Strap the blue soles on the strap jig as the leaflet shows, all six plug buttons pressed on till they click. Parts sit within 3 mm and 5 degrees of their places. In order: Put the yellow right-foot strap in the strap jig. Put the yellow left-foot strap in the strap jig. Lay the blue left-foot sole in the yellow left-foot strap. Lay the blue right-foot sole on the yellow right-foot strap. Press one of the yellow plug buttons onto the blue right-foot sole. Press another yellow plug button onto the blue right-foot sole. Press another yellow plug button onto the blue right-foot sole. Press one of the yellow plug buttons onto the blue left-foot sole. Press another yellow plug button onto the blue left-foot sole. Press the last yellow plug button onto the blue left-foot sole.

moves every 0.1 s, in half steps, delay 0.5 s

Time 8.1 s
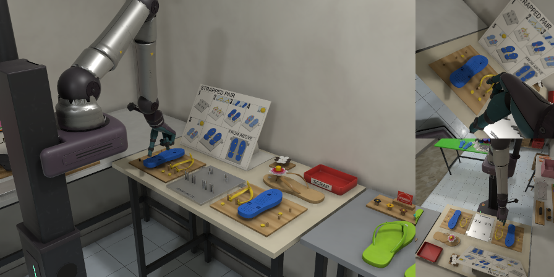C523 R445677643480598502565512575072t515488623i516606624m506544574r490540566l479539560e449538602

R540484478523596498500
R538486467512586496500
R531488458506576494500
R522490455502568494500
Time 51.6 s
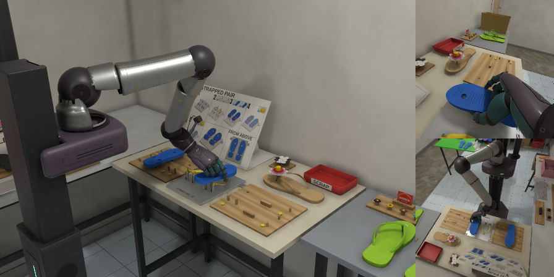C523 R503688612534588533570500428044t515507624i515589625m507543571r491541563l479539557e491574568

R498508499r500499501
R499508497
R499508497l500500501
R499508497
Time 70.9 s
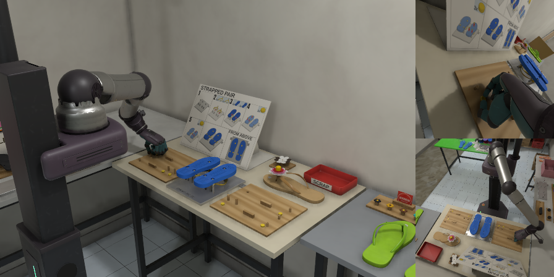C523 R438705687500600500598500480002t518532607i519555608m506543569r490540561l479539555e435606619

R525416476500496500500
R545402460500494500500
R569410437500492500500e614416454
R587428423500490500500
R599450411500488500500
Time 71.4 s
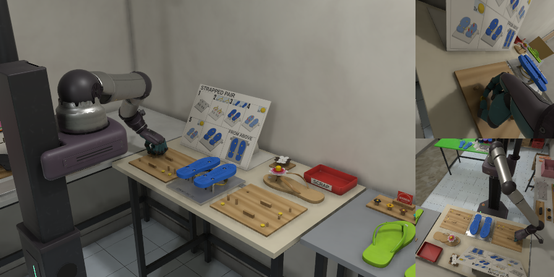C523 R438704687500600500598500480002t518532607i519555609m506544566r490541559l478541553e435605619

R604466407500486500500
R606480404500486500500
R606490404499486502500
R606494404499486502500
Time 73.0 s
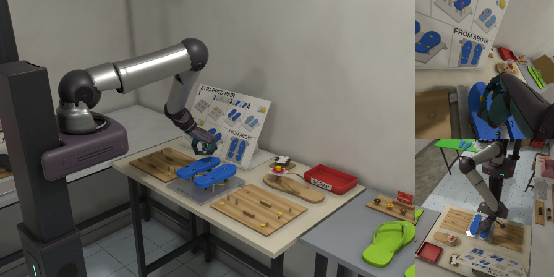C523 R495686639500600500600500505003t518532607i519555609m506544565r490542558l478541553e487571576

hold
hold
hold
hold
R499510497
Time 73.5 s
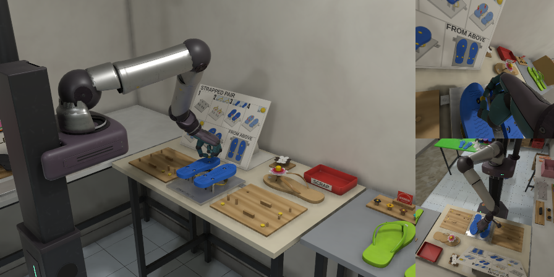C523 R497686637500600500600500506003t518532607i519555609m506544565r490542558l478541553e488571574

R499518497501498498500
R499526497
R498524499
R498518499
R498512499
R499508497
R499506497
hold
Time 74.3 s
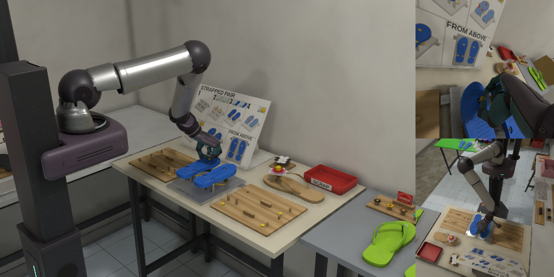C523 R497688637500600500600500506003t518532607i519555609m506544565r490542558l478541553e488572575

hold
hold
hold
hold
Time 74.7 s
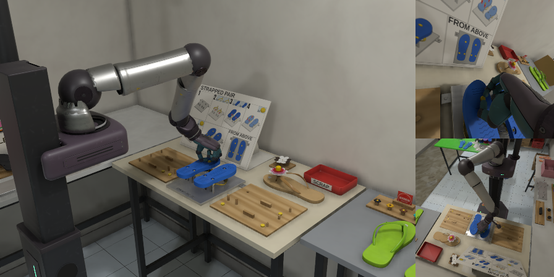C523 R497691637500600501600500507003t518532607i519555609m506544565r490542558l478541553e488574575

R499504497
R497508498
R497510498
R497514498
R498514496
R498516496
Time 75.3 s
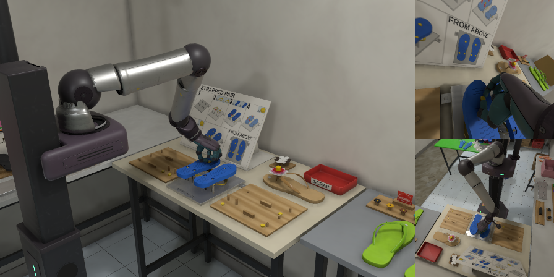C523 R497691637500600501600500507003t518532607i519555608m506544565r490542558l478541553e488575576

hold
hold
hold
R498506496
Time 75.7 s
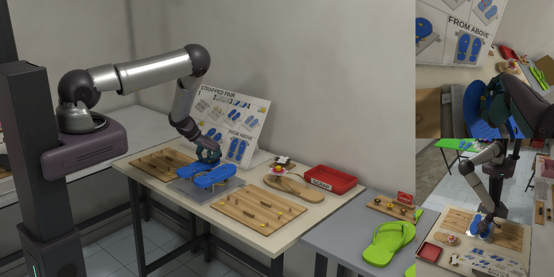C523 R497692637501600501600499507003t518532606i519555608m506544565r490542558l478541553e488575576

R498500496497500501500i500497499
R499498497t500501500i500499500
Rt500499500i500501500
Rt500496500i500503500
Rt500494500i500505500
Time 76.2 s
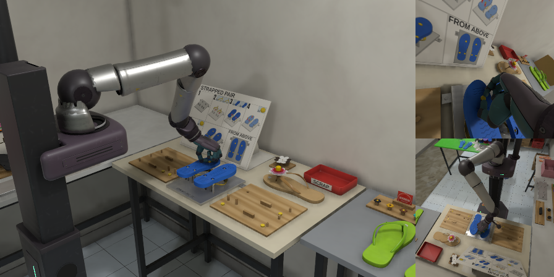C523 R497692637501600501600499507003t518532606i519556608m506544565r490542558l478541553e488575576

Rt499492501i498513500m500499504r500500502l500499502
Rt499492501i498513500m500500506l500498503
Ri497512500m500499507r500499506l500499502
R499498497t499496500i498507500m500500505l500500502
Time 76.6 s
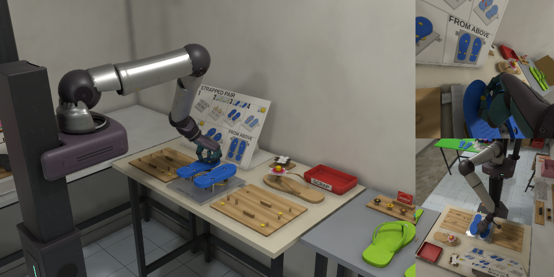C523 R497692637500600500600500507004t518531606i519556607m506544565r490542558l478541553e487575576

R499496497t500501500i499500500m500500503r500499505l501499504
R499492497t500504499i500495499m500500499r500500501l501499502
Rt501505499i501493499m500500497r500500497l501500499
Rr500500497
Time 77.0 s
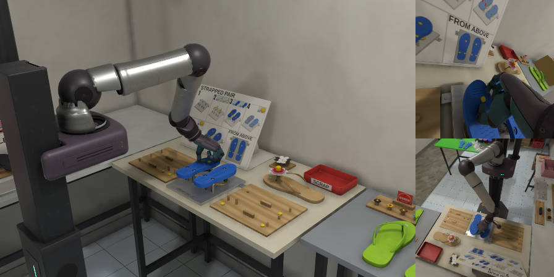C523 R497692637500600500600500507017t517524606i518568607m506544570r490542560l478540555e487575576

Rt500502500i500498500m500500497r500500497l501500497
Rt500498501i500501501m500500504r500500504l500500503
Rt499500500i500498500m500500502r499500502l500500502
Rt500499500i500500501m500500504r499500504l500500504
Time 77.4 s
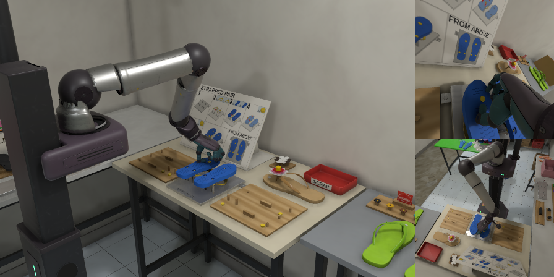C523 R497691637500600500600500507015t517525606i517567606m506543572r491541564l479539558e487574576

R494494498500504500500t500501500i499501501
R486490500500510500500i500502501
R472486503500518500500
R458486506500530500500
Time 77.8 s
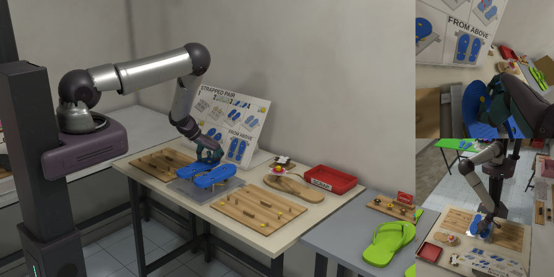C523 R497691637500600500600500507014t517526606i518566607m506543573r490540564l479539558e487574576

R442490508500540500500
R434494510500546500500e480526542
R429496511500550500500
R427496510500552500500
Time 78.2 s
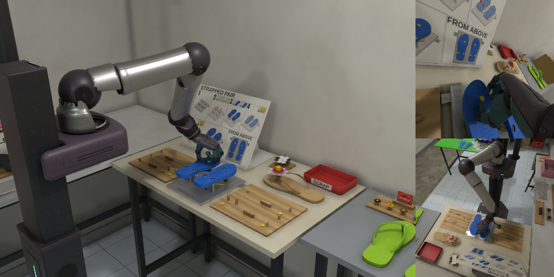C523 R496690637500600500600500504013t517527606i517567608m506543574r490540566l479539560e487574576

R425496509500552500500
R427498510500552500500
R428500509500552500500
R427500510500552500500
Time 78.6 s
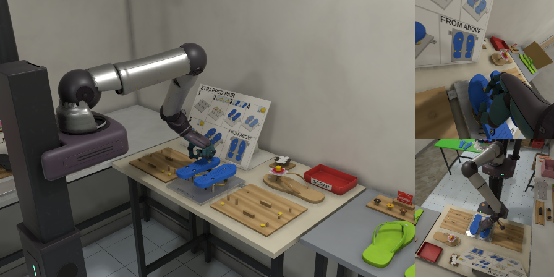C523 R486689639500600500598500479013t517527606i518567608m506543574r490540566l479539560e484577583

R427502510500552500500
R427504510500552500500
R428508509499550502500
R428512509499550502500
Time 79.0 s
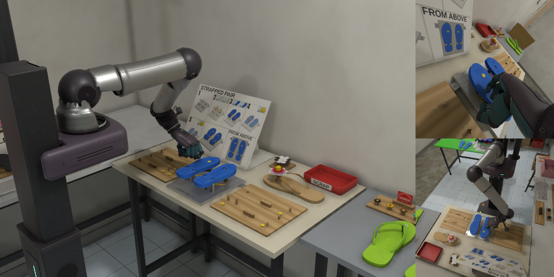C523 R474688641500600500588500452013t517527606i518567608m506543574r490540566l479539560e479581591

R428520509499550502500
R430530510500550500500e465558530
R438542508500544500500
R454552506500534500500
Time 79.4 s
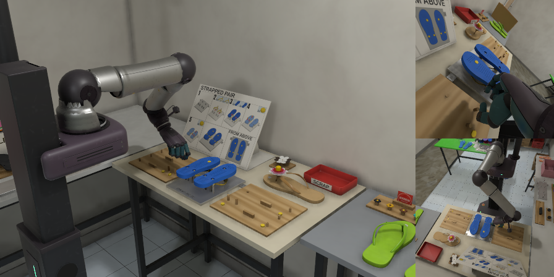C523 R464689643501600500573500431013t517527606i518567608m506543574r490540566l479539560e475585595

R470546502500522500500
R486530500
hold
hold
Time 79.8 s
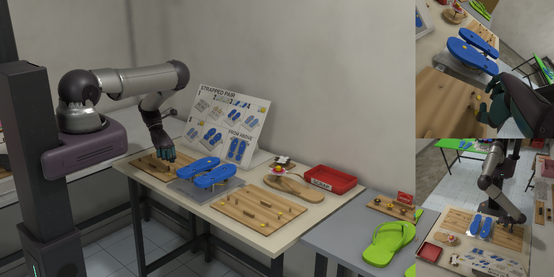C523 R453692644500600500551500414013t517527606i518567608m506543574r490540566l479539560e470592601

hold
hold
hold
hold
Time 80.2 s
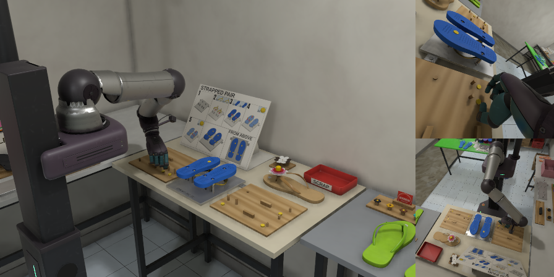C523 R448699645500600499540499408013t517527606i518567608m506543574r490540566l479539560e466600603

hold
hold
R498512499502500501500
R497524501
R498534499
R498532499
R499522497
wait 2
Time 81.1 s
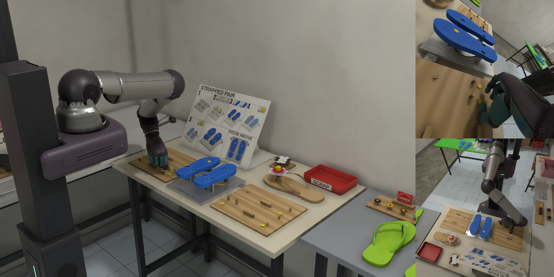C523 R448701645500600500540500408013t517527606i518567608m506543574r490540566l479539560e465601603

hold
Rt500505500i500495500
hold
Ri500495500
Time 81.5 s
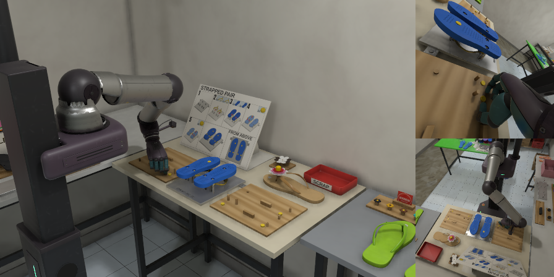C523 R447705645500600500540500408013t517527606i518567608m506543574r490540566l479539560e464604604

Ri501495500
Ri501495500
Rt501497500i501495500
Ri500495500
Rt500497500i500495500
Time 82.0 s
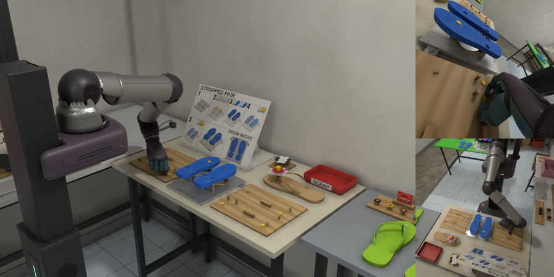C523 R447705645500600500540500408007t517531606i518562608m506543574r490540566l479539560e464604604

Ri501495500
Rt500501500i500499499
Rt500504499i500498498m500500498r500500498l500500498
Rt500505499m500500497r500500497
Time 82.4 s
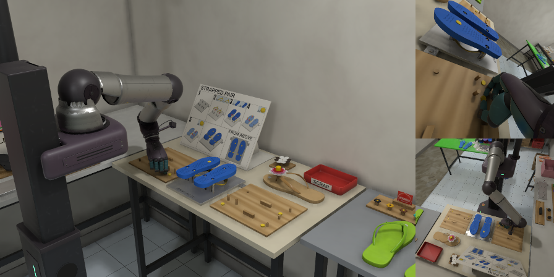C523 R447705645500600500540500408005t518530606i519557608m506543574r490540566l479539560e464604604

Ri500497499m500500497l501500497
Rm500500497r500500497
Rm500500497r500500497l501500498
Ri501496498m500500497l500500498
